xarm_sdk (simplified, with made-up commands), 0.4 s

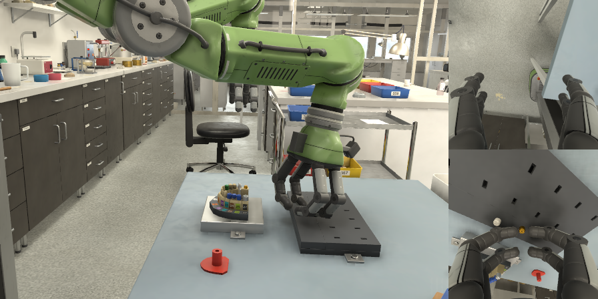R 500 -98 26, -20 -9 -97, 42 -91 0, 14, tips 18 -15 131, 18 15 131, -18 14 130, -18 -15 130. L 453 333 157, 0 0 -100, 0 -100 0, 126, tips 18 74 147, 18 -74 147, -18 -74 147, -18 74 147. Base. Camera 307 -755 298, 9 97 -24, 100 -9 2
right.set_servo_cartesian([499.9, -97.8, 26.4, 180.0, 12.9, 24.7])
right.set_gripper_position(94)
right.move_thumb(18.4, -15.1, 130.8)
right.move_index(18.4, 14.8, 130.7)
right.move_middle(-18.4, 14.5, 130.3)
right.move_ring(-18.4, -14.6, 130.2)
left.set_servo_cartesian([453.2, 332.6, 157.0, -180.0, 0.0, 0.0])
left.set_gripper_position(850)
left.move_thumb(18.4, 74.0, 146.6)
left.move_index(18.4, -74.1, 146.5)
left.move_middle(-18.4, -74.1, 146.5)
left.move_ring(-18.4, 74.1, 146.5)
base.move(0.0, 0.0, 0.0)

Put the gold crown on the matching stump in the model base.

right.set_servo_cartesian([499.7, -97.7, 26.6, 179.9, 12.8, 24.7])
right.set_gripper_position(24)
right.move_thumb(18.4, -10.1, 130.8)
right.move_index(18.4, 9.8, 130.6)
right.move_middle(-18.4, 9.5, 130.3)
right.move_ring(-18.4, -10.6, 130.2)
base.move(-0.2, 0.0, 0.0)
